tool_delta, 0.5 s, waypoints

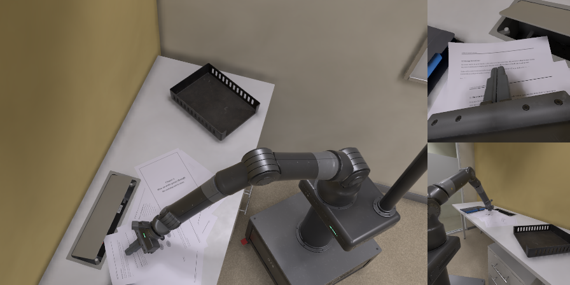R -251 1575 555, -70 62 -35, -45 -1 89, 0. Camera 1599, 3 83 55, 100 -4 0

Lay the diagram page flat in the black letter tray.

R503499497500500500532
